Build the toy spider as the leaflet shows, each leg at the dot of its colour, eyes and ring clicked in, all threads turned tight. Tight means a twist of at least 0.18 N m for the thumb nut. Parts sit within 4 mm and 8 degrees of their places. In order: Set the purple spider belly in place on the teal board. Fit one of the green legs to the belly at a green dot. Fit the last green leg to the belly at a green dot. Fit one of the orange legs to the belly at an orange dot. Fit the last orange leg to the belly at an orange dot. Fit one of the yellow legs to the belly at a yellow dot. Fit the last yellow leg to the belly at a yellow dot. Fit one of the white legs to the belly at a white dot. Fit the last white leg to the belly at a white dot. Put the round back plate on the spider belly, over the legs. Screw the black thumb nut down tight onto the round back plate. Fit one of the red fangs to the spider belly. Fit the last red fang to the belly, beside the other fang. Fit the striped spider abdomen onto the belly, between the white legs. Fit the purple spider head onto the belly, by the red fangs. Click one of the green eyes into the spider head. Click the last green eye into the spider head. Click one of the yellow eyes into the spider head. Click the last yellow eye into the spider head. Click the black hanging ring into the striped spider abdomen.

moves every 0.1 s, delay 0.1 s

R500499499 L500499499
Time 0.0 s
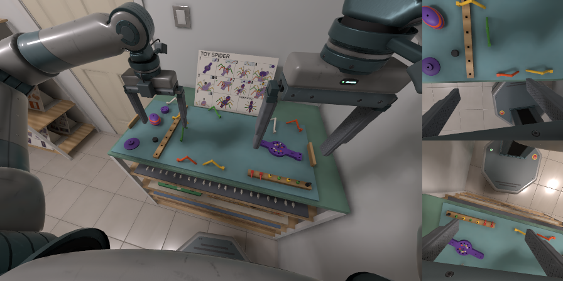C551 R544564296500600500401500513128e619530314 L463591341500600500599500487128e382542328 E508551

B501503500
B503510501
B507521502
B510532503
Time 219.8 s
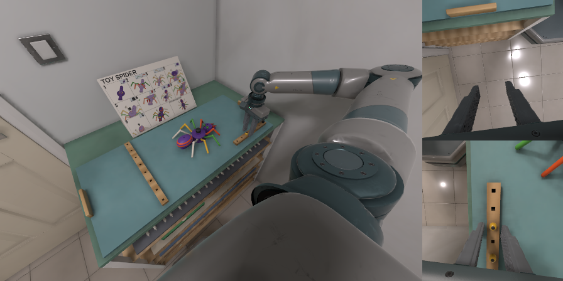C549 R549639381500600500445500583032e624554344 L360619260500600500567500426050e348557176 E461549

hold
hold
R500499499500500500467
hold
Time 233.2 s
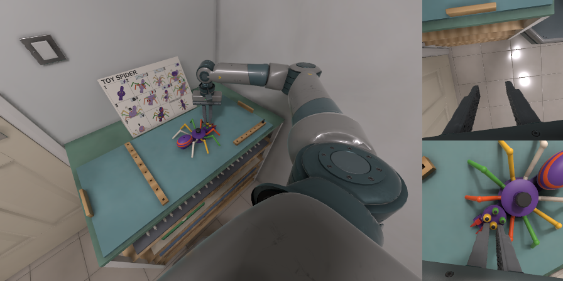C549 R498635396500600500400500504013e580564372 L360619260500600500567500426050e348557176 E461549

hold
R501503499
R501500499500500500510
R501499499500500500509
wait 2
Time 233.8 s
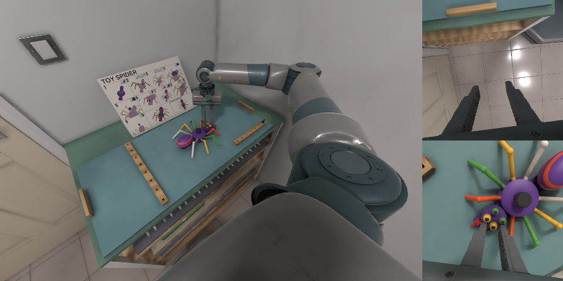C549 R498635395500600500400500504023e580564372 L360619260500600500567500426050e348557176 E461549

hold
hold
hold
R500490500
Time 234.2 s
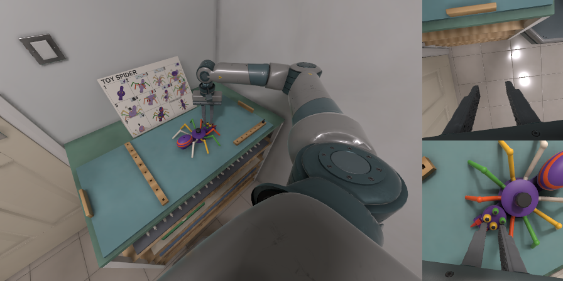C549 R498635395500600500400500504022e580564372 L361619260500600500567500426050e348557176 E461549

R502481500
R509474500500502500500
R519475501500506500500
R536482502500511500500
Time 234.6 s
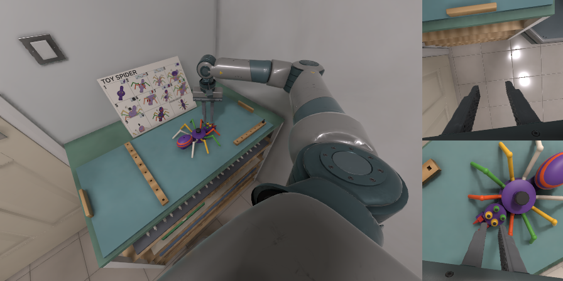C549 R500629395500600500400500505022e581562371 L361619260500600500567500426050e348557176 E461549

R550490505500515500510
R563496506500518500500
R569499507500520500500
R571500507500522500500
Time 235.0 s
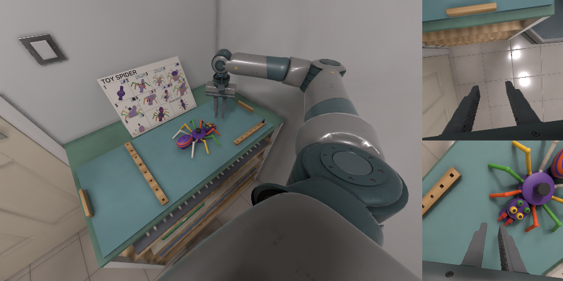C549 R516626397500600500402500522022e593559367 L361619260500600500567500426050e348557176 E461549

R572499507500522500500
R571499507500522500500
R572499507500522500500
R572499507500522500500
